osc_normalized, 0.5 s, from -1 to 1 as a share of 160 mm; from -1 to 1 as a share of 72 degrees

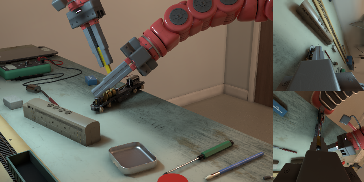R 593 -254 946, -19 35 -92, -40 83 39, 10. L 654 -185 899, 79 -22 -57, 44 -45 78, 0. Camera 991 447 1140, -54 -78 -32, -82 58 -3

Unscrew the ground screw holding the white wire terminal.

[-0.001, -0.020, 0.007, 0.000, 0.000, 0.000, 0.99, 0.000, 0.000, 0.000, 0.000, 0.000, 0.000, 1.00]
